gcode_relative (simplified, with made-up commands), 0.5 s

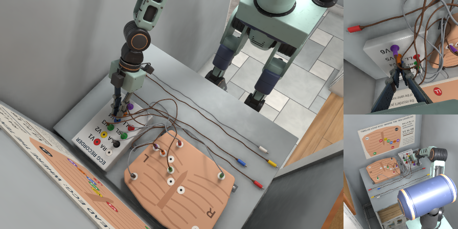R 681 -208 86, 58 -1 -81, 3 100 0, 10. Base. Camera 800 171 828, -28 -28 -92, -61 79 -5

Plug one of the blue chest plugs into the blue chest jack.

G91 G1 X2.6 Y-0.3 Z-7.9 A0.0 B0.0 C0.0 S0.5
